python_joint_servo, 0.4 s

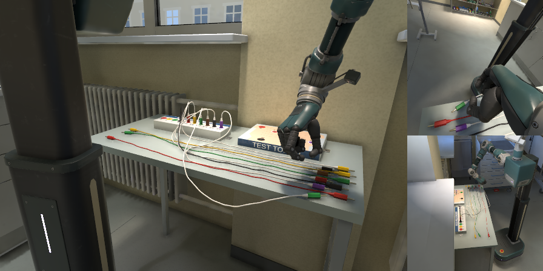R joints 5 95 -59 100 -74 75 53, 123 -478 93, -28 -25 -93, -67 75 1, 10, tips 18 29 107, 18 65 108, 7 43 74, -10 40 66, -21 39 59. Torso joints 776. Base. Camera -457 -371 338, 92 22 -32, 23 -97 1
arm.servo_j([0.094, 1.656, -1.033, 1.743, -1.292, 1.314, 0.916])
arm.gripper.move(0.010)
arm.move_thumb(0.018, 0.029, 0.107)
arm.move_index(0.018, 0.065, 0.108)
arm.move_middle(0.007, 0.043, 0.074)
arm.move_ring(-0.010, 0.040, 0.066)
arm.move_little(-0.021, 0.039, 0.059)
torso.move(0.776)
base.move(0.000, 0.000, 0.000)

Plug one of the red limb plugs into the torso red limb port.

arm.servo_j([0.095, 1.654, -1.031, 1.745, -1.296, 1.318, 0.923])
arm.move_thumb(0.017, 0.029, 0.106)
arm.move_index(0.017, 0.065, 0.107)
base.move(0.004, -0.069, 0.065)
